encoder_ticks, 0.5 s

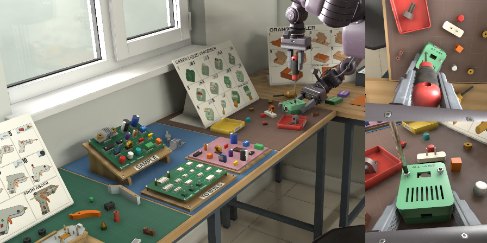R joints 61 46 -120 84 13 26 -125, 455 -69 758, 20 87 -45, 97 -23 0, 66. L joints 109 4 -114 94 -66 18 100, 438 -31 948, 0 1 -100, 98 18 0, 31. Torso joints 743. Base. Camera -827 1508 1478, 75 -56 -36, -62 -78 -6
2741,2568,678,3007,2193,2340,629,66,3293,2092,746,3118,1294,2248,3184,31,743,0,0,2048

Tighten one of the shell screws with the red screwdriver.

2741,2567,678,3006,2192,2340,630,56,3372,2060,652,3144,1416,2304,2570,22,743,0,0,2048
